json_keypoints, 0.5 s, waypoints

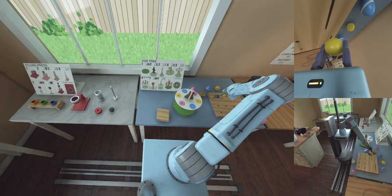R 601 -465 123, 58 -26 -77, 71 63 32, 39. Base. Head 2 53. Camera 14 187 776, 61 2 -80, 4 -100 0
{"arm": {"points": [530.7, -434.0, 215.4, 579.6, -484.2, 113.5, 621.5, -446.7, 132.3]}, "base": [0.0, 0.0, 0.000], "head": [0.035, 0.920]}

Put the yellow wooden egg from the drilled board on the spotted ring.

{"arm": {"points": [547.9, -349.5, 274.0, 602.3, -378.4, 168.1, 641.4, -370.9, 197.8]}, "base": [0.0, 0.1, 0.000], "head": [0.034, 0.920]}
